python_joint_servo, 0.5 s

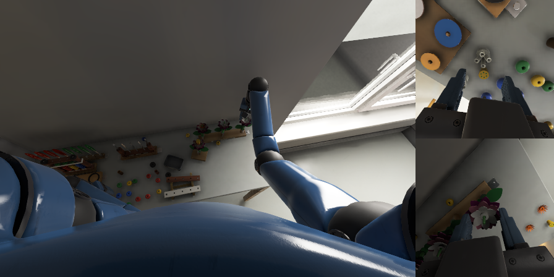R joints -4 30 75 0 -106 21, 607 -176 156, 0 0 -100, -28 -96 0, 48. L joints 68 -8 106 0 -99 -24, 197 502 50, 0 0 -100, 69 -72 0, 63. Torso joints 765. Base. Head 3 62. Camera 95 3 869, 47 2 -88, 5 -100 0
right.servo_j([-0.075, 0.524, 1.316, 0.002, -1.844, 0.361])
right.gripper.move(0.048)
left.servo_j([1.182, -0.131, 1.853, 0.000, -1.722, -0.421])
left.gripper.move(0.063)
torso.move(0.765)
base.move(0.000, 0.000, 0.000)
head.move(0.050, 1.077)

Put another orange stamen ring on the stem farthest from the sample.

right.servo_j([0.011, 0.409, 1.593, 0.004, -1.987, 0.244])
left.servo_j([1.181, -0.131, 1.854, 0.000, -1.722, -0.420])
head.move(0.048, 1.077)
